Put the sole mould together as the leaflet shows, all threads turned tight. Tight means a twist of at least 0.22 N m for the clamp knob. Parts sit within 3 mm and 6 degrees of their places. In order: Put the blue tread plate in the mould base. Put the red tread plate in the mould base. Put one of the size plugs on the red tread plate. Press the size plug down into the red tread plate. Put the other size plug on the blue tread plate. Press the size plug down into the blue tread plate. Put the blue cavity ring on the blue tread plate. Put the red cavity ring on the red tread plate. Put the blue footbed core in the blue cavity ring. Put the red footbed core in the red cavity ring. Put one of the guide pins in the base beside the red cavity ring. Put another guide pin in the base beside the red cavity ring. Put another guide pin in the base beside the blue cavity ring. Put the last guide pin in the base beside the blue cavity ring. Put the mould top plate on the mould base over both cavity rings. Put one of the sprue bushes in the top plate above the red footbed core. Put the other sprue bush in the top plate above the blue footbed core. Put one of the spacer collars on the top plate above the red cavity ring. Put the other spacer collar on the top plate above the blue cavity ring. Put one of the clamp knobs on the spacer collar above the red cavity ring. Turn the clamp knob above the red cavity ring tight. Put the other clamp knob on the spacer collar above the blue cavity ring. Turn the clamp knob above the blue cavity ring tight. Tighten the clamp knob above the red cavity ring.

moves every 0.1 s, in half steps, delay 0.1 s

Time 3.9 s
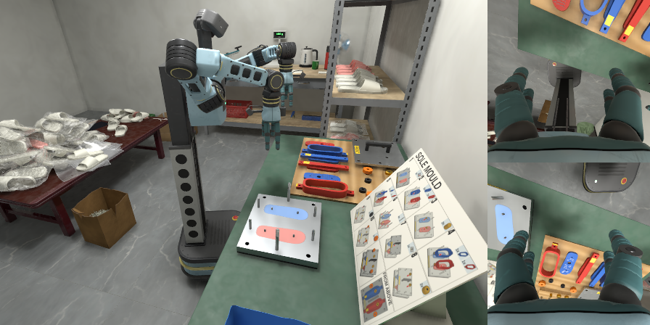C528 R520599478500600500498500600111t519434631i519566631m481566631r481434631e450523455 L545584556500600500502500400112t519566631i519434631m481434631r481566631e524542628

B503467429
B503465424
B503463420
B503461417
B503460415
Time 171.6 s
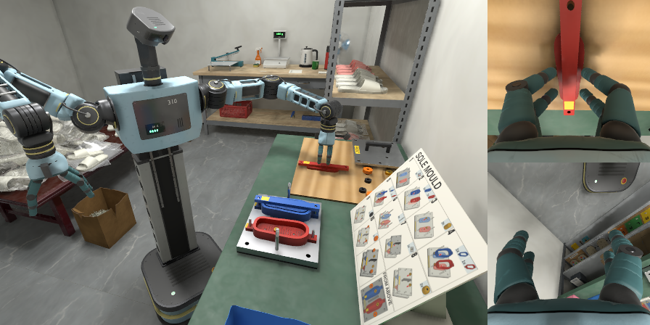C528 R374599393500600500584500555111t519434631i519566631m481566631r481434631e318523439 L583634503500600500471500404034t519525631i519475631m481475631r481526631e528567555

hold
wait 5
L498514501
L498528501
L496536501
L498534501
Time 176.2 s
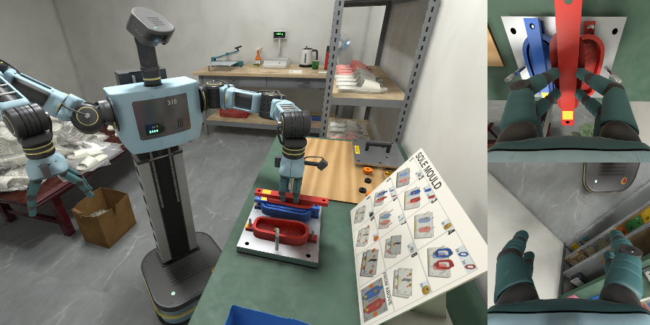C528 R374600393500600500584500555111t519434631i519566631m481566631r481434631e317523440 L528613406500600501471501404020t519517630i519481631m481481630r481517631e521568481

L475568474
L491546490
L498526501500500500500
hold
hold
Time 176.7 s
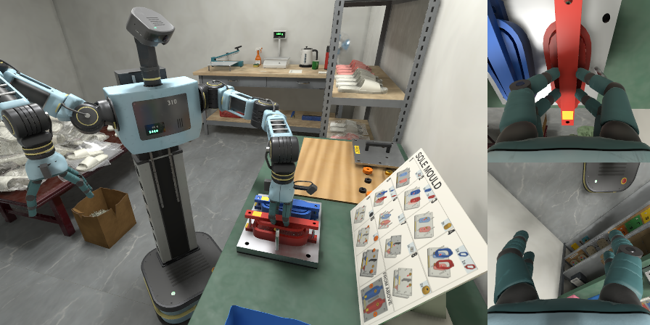C528 R374600393500600500584500555111t519434631i519566631m481566631r481434631e317523440 L522626398500600500472500404020t519517630i519481631m481481630r481517631e515572475

hold
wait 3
L502496506
hold
L502496506
hold
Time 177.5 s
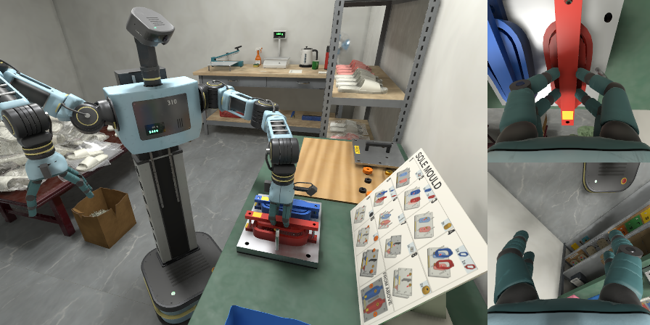C528 R374600393500600500584500555111t519434631i519566631m481566631r481434631e317523440 L523626399500600501472501404020t519517630i519481631m481481630r481517631e515573475

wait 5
L499498503
L499502503
L498506501498500501500
L501510502
L501510502
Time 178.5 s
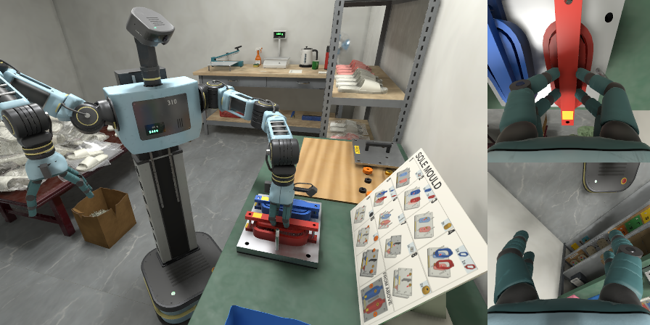C528 R374600393500600500584500555111t519434631i519566631m481566631r481434631e317523440 L523627399500600500471500404020t519517630i519481631m481481630r481517631e515573475

L501510504
L499510503
L499510503
L499510503
L501510504
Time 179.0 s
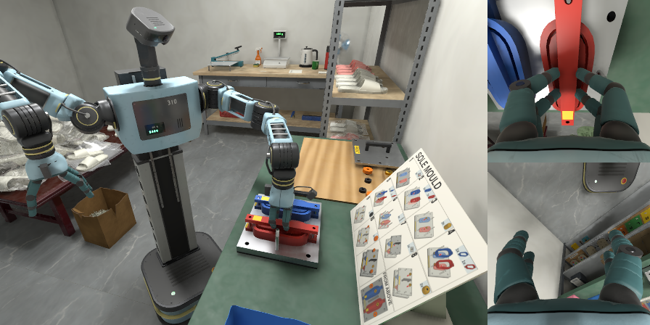C528 R374600393500600500584500555111t519434631i519566631m481566631r481434631e317523440 L523630399500600500471500404020t519517630i519481631m481481630r481517631e515574475

L499508504
hold
hold
hold
hold
Lt500489496i500518493m500518493r500483493
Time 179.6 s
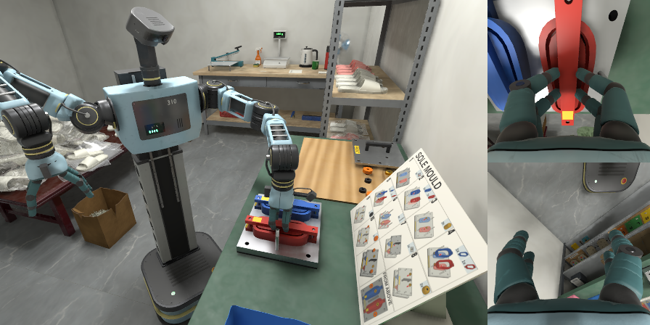C528 R374600393500600500584500555111t519434631i519566631m481566631r481434631e317523440 L523631399500600500472500404020t519517630i519481631m481481631r481517631e515575475

L501500502t500501500i500500501m500501500r500501500
Lt500502500i500498500m500498500r500502500
L501494502t500504500i500496500m500496500r500504500
L501476504t500504500i500496500m500496500r500504500
L507452508500496500500t500503500r500503500
L528436529499478498500t500502500m500499500r500504500
L558434555498456494500t500502501m500499500
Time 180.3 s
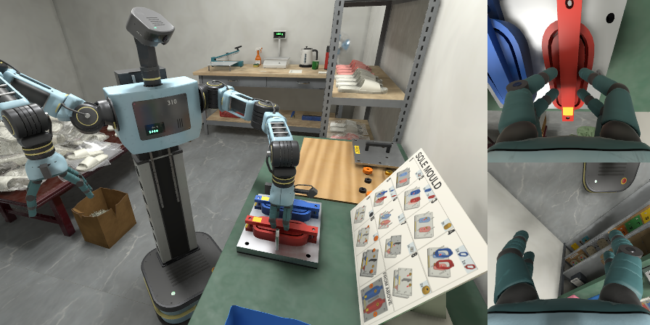C528 R374600392500600500584500555111t519434631i519566631m481566631r481434631e317523440 L523627399500600500473500404030t519522630i519476631m481476631r481522631e516574475

L588452583497434490500t500502501i500499500
L610472601496418489500t500502501r500502500
L620488611494410489500
L623496616492406488500t500501500
L622500618490406489500
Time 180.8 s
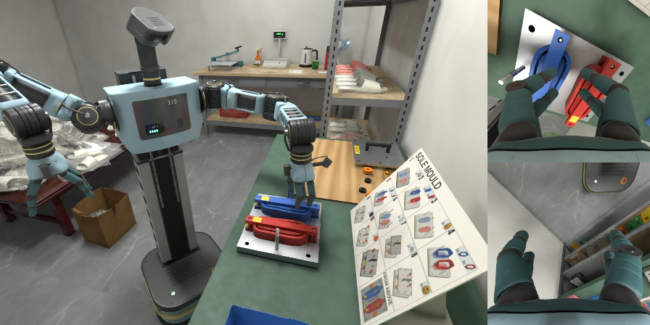C528 R374600393500600500584500555111t519434631i519566631m481566631r481434631e317523440 L542620415507600499520497402033t519524631i519475631m481475631r481525631e527571490

L621500621489406487500
L616500625487406487500
L612498628486404488500
L609498631484404488500
L605500632482406489500
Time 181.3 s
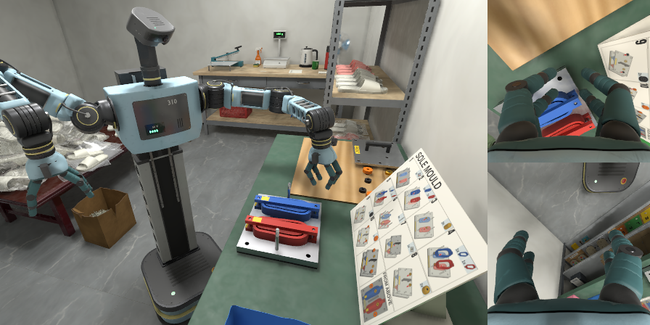C528 R374600393500600500584500555111t519434631i519566631m481566631r481434631e317523440 L563620437516599497570487430034t519525631i519475631m481475631r481525631e534571512

L600500636479406488500
L595500640477408488500
L590498643475408489500
L587498646475408489500
L584500645474408490500
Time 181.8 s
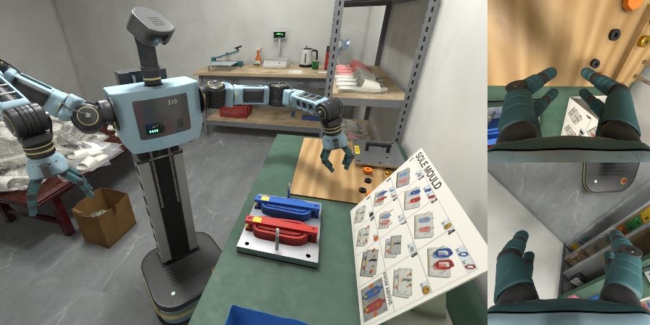C528 R374599393500600500584500555111t519434631i519566631m481566631r481434631e317523440 L585620466526597496596474495034t519525631i519475631m481475631r481525631e534571533

L580504644474412490500
L571514630474420490500
L561522611476432491500
L544528578483452493500
L526530548489472497500
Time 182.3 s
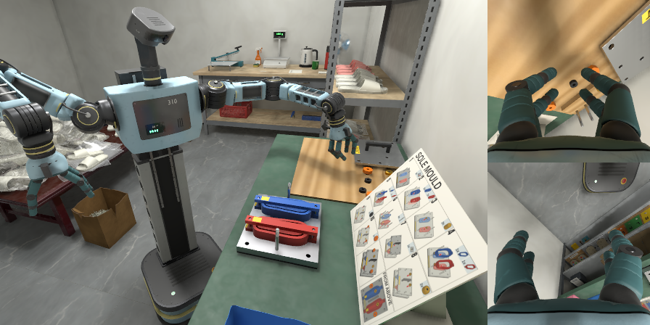C528 R374599393500600500584500555111t519434631i519566631m481566631r481434631e318523439 L600622492534594496581473551034t519525631i519475631m481475631r481525631e530568550

L512522524495486497500
hold
hold
hold
hold
hold
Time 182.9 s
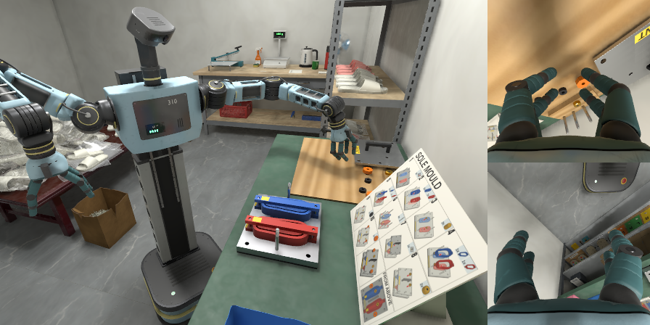C528 R374599393500600500584500555111t519434631i519566631m481566631r481434631e318523439 L603626496536593496576473559034t519525631i519475631m481475631r481525631e529568552

hold
L496498499
L495498497
hold
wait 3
B499502497
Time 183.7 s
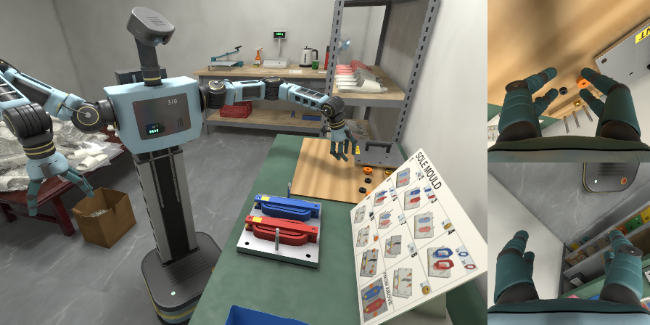C528 R374599393500600500584500555111t519434631i519566631m481566631r481434631e318523439 L603626496536593496576473559034t519525631i519475631m481475631r481525631e529568552

B495507489
B489515476
B482524463
B477532452
B473539442
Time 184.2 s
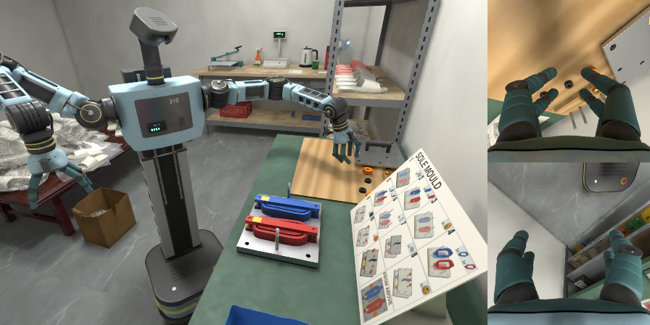C528 R368600403500600501588500548111t519434631i519566631m481566631r481434631e316523452 L604626488536593493580473553034t519525631i519475631m481475631r481525631e534568551

B469545433
B467549426
B465552422
B465554419
B464554419
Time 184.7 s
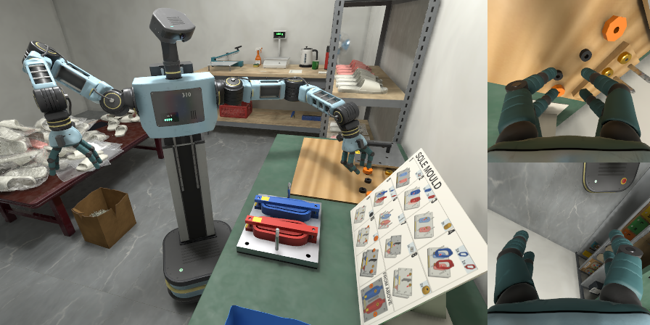C528 R357600443500600500597500525111t519434631i519566631m481566631r481434631e318523500 L607626466533593484591473531034t519525631i519475631m481475631r481525631e553568545

B465553421
B466550425
B469546431
B473540439
B477533449
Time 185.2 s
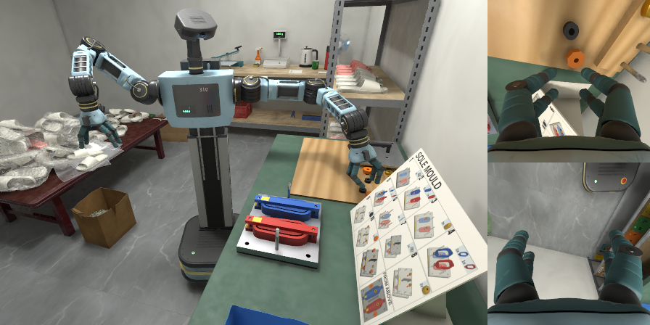C528 R357599487500600500600500498111t519434631i519566631m481566631r481434631e334523553 L604626443527593476596473506034t519525631i519475631m481475631r481525631e573568532

B482525460
B487517473
B493509486
hold
hold
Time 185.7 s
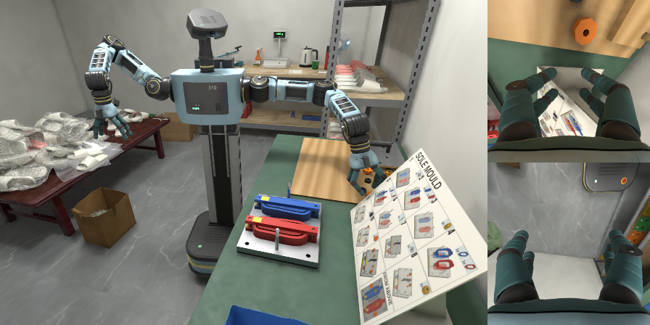C528 R360599504500600500599500487111t519434631i519566631m481566631r481434631e347523576 L600626433525593473596473496034t519525631i519475631m481475631r481525631e580568524

hold
hold
hold
hold
hold
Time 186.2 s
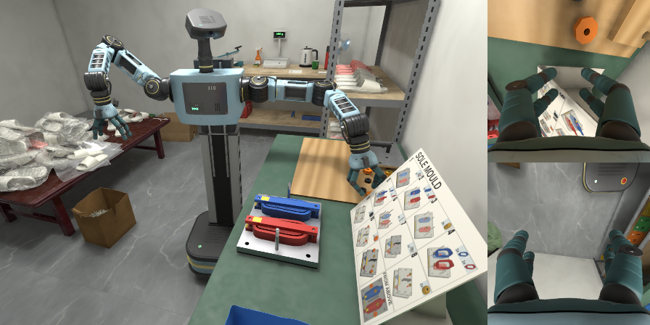C528 R359599503500600500599500488111t519434631i519566631m481566631r481434631e347523576 L600626433525593474596473496034t519525631i519475631m481475631r481525631e580568524

hold
L501496503t500499500i500501500m500501500r500499500
L508484510497494501500t500495500i500505500m500504500r500495500
L521472520494488501500
L546468540490472505500t500495500i500505500m500504500r500495500
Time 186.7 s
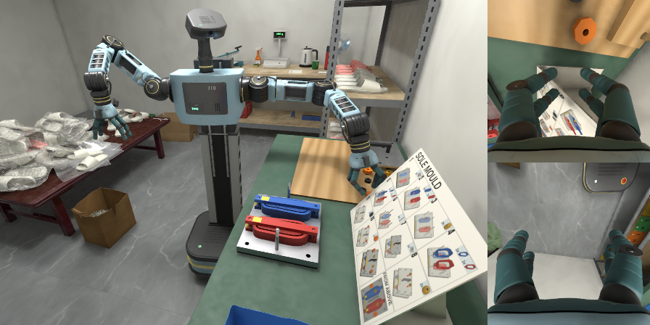C528 R359599503500600500599500488111t519434631i519566631m481566631r481434631e347523576 L601625434525593473596473497029t519523631i519477631m481477631r481523631e581567524

L574474560483456508500t500496500i500504500m500504500r500495500
L603484566477440511500t500497499i500505499m500505499r500495499
L623492559473432514500t500489496i500516494m500516494r500484494
L635496541470430514500t500496499i500506499m500505499r500495499
L635496522470432514500t500491497i500513495m500513495r500487495
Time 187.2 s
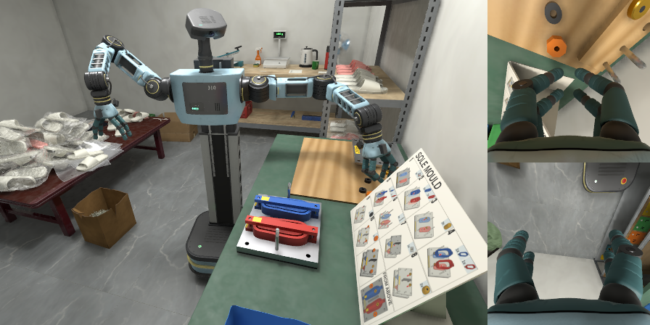C528 R359599504500600500599500488111t519434631i519566631m481566631r481434631e347523576 L618621444528591470593482532009t519513629i519488629m481487629r481512629e582564533

L623496506473438514500t500505502i500492503m500493503r500507503
L604498499477448511500
L579498494483462508500
L554498496487474506500t500503501
L530498497
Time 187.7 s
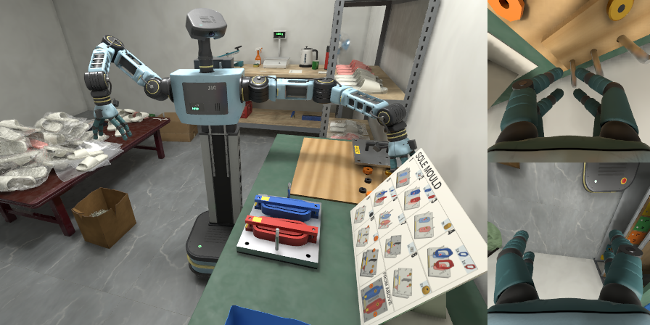C528 R360599503500600500599500488111t519434631i519566631m481566631r481434631e346523576 L639621445531589467577497564016t519516630i519484631m481484630r481515630e582566528

hold
L504496500
hold
hold
hold
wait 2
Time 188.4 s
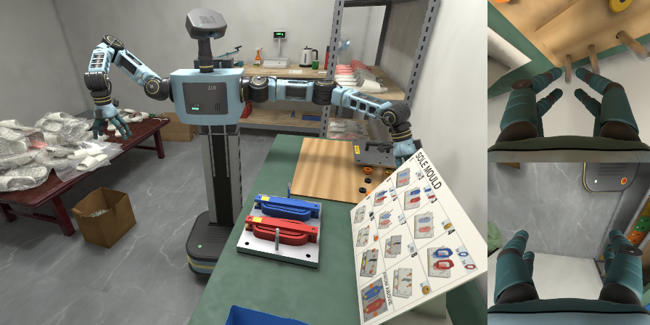C528 R360599503500600500599500488111t519434631i519566631m481566631r481434631e346523576 L643621444532588466573500569019t519517631i519482631m481483631r481517631e581567525

hold
L496514502
L496530502500498500500
L497540501
L499538502
L499524502
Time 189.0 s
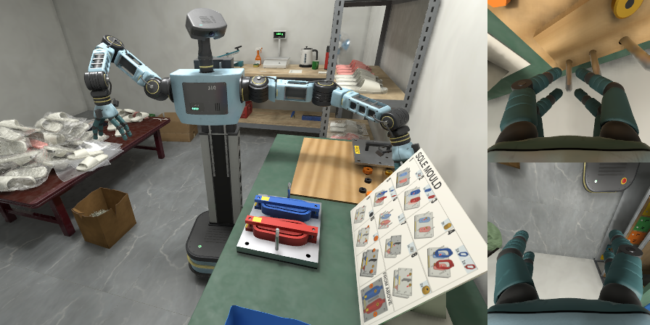C528 R359599503500600500599500488111t519434631i519566631m481566631r481434631e346523576 L642626444532588466572500569019t519517631i519482631m481482631r481517631e581568525

hold
hold
L498498503
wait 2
Lt500496500i500505500m500504500r500495500
hold
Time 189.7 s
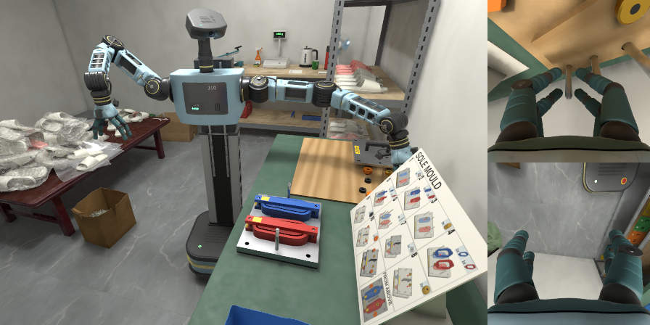C528 R360599503500600500599500488111t519434631i519566631m481566631r481434631e347523576 L642628444532588466572500569019t519517631i519482631m481483631r481517631e581568524

Lt500495500i500505500m500504500
Lt500495500i500505500m500504500r500495500
Lt500496500i500505500m500504500r500495500
Lt500495500i500505500m500499500r500500499
Lt500495500i500505500m500499500r500501500
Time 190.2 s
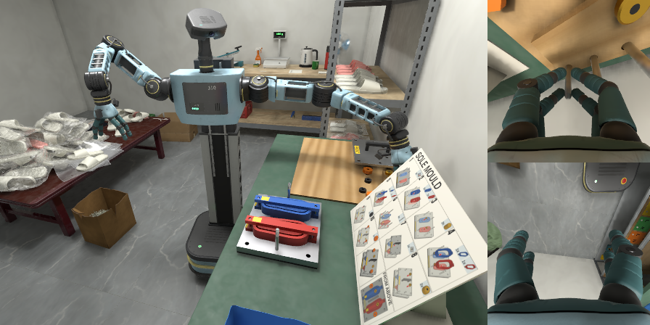C528 R360599503500600500599500488111t519434631i519566631m481566631r481434631e347523576 L642628444532588466572500569004t519510631i519490631m481486631r481512632e581568524

Lt500495500i500505500
Lt500499500i500502499m500504499r500496499
Lt500495497i500510495m500512496r500488496
L499484502t500497498i500506497m500508498r500492498
L499460502i500505498
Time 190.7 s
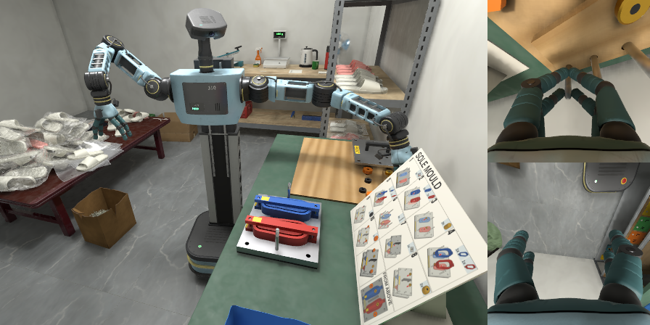C528 R360599503500600500599500488111t519434631i519566631m481566631r481434631e347523576 L642628444532588466572500569000t519506631i519494631m481487631r481511631e581568524

L493422500
L484384499500504500500
L458362495500508500500
L426364490503516499500
L390390484503522499500
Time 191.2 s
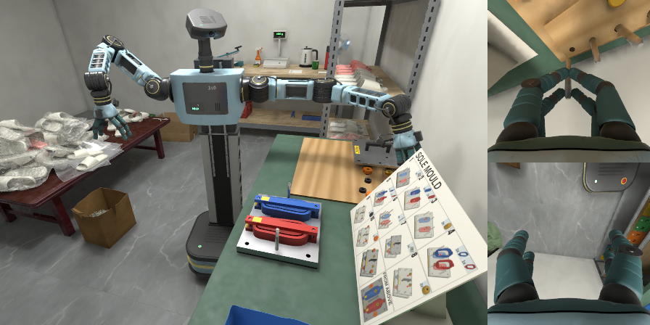C528 R360599503500600500599500488111t519434631i519566631m481566631r481434631e347523576 L639611443531589466574500567000t519506630i519494631m481487632r481511632e581566527

L359426477503528502500
L341460472505534503500t500498499i500504498
L331482466505536503500
L329494458505538503500
L328498451502540504500t500498499
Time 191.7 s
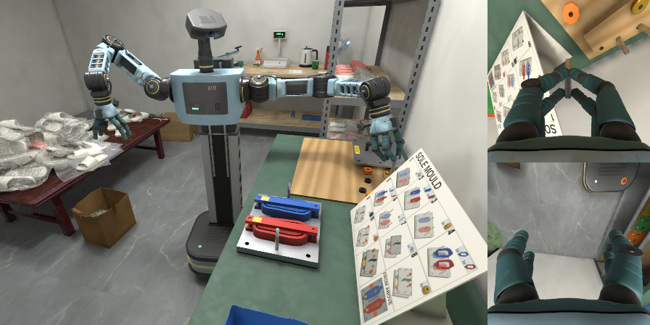C528 R359599503500600500599500488111t519434631i519566631m481566631r481434631e347523576 L612599438524590463586498552000t519507630i519494631m481487632r481511632e582563532

L332500441502540504500
L336502431502540504500
Re500500500 L341502418501540503500e478518418
L349500407498540503500
L360498395496540502500t500498499
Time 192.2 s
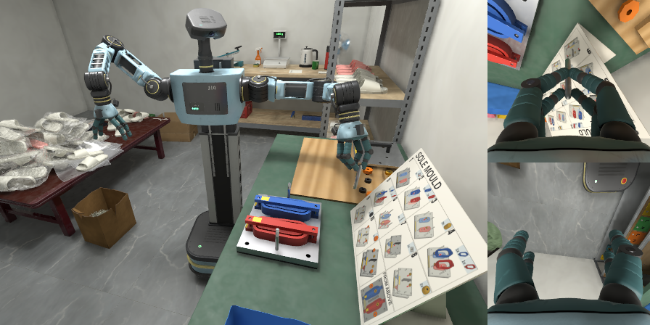C528 R359599503500600500599500488111t519434631i519566631m481566631r481434631e347523576 L579599424512591460596499527000t519507630i519494631m481487632r481511632e580566523

L368496386496540502500
L378502378497538501500
L384508372496538500500
L393528373494536499500
L400556380493532500500
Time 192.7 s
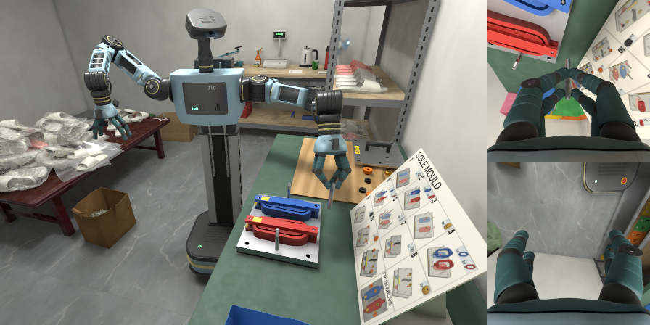C528 R359599503500600500599500488111t519434631i519566631m481566631r481434631e347523576 L554600400500590457600500501000t519507630i519494630m481487632r481511632e568568500

L418582400493526500500
L441602428493520500500
L463600456
L482584480i500503498
L495558492
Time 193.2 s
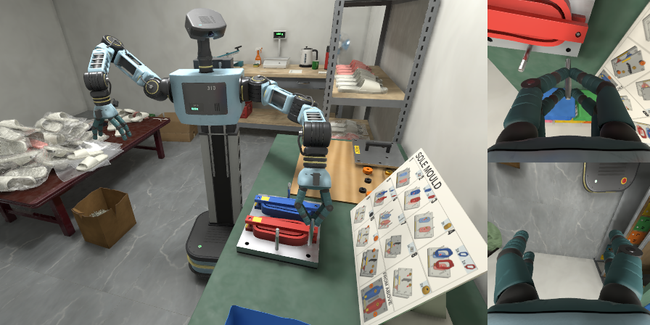C528 R359600503500600500599500488111t519434631i519566631m481566631r481434631e347523576 L540616383493589455599500485000t519507630i519494630m481487632r481511632e551573485

L502532501498500499500t500499499
Li500503499
L501504503
hold
Lt500498500
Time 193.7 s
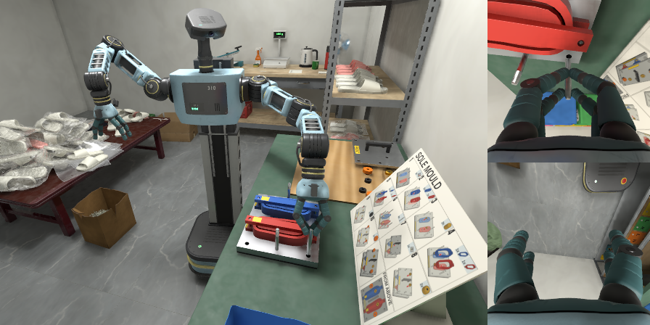C528 R359599503500600500599500488111t519434631i519566631m481566631r481434631e347523576 L540622382493589454599500485000t519507630i519494630m481487632r481511632e550576484

hold
Li500503499
hold
Lt500498499
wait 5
L500502504498500499500
L500506504
L501510506i500504498
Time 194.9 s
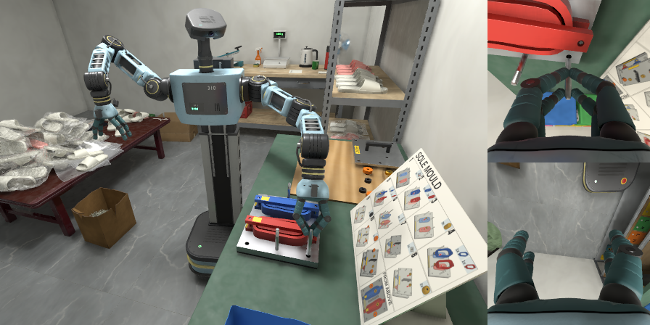C528 R359599503500600500599500488111t519434631i519566631m481566631r481434631e347523576 L540622382493588454599500485000t519507630i519493630m481487632r481511632e550576484

L501512503
L501512503
L501512503i500504499
L501512503
L501512503
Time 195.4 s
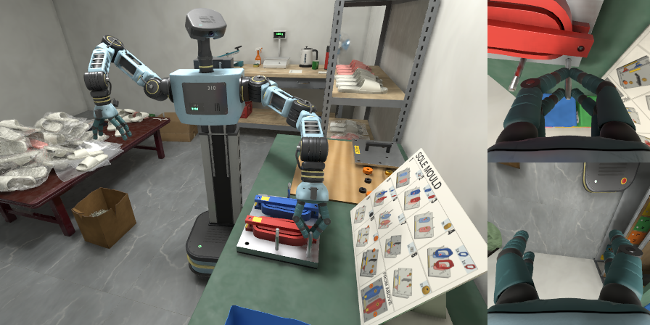C528 R359599503500600500599500488111t519434631i519566631m481566631r481434631e347523576 L540624383494588453599499485000t519507630i519494630m481487632r481511632e550577485

L501512503
L499512502
L499514502
L499512502
L500512504
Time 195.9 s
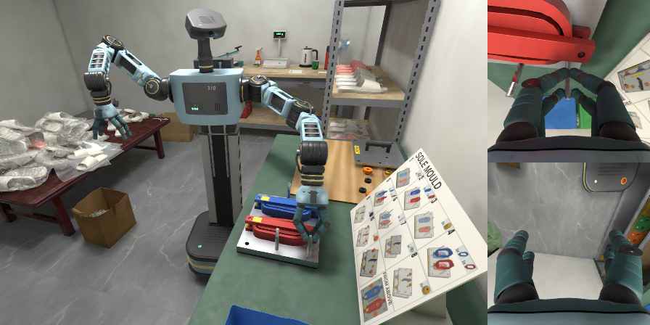C528 R359599503500600500599500488111t519434631i519566631m481566631r481434631e347523576 L540627382494588453599499485000t519507630i519494631m481487632r481511632e550578485

L500508504
hold
L501502503i500503498
hold
hold
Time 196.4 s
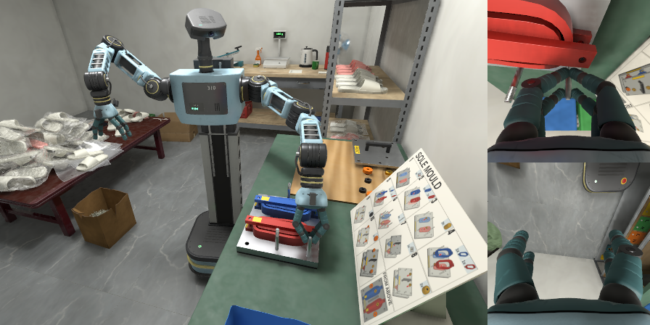C528 R359599503500600500599500488111t519434631i519566631m481566631r481434631e347523576 L540629383494588453599499485000t519507630i519494631m481487631r481511632e550579485

hold
L501498503t500500499i500502499m500505498r500495498
Lt500505500i500496500m500501499r500500499
L501496503t500510501i500490501m500497500r500505500
L499492502t500510501i500488501m500495500r500506500
L499472502i500491501m500495500r500506500
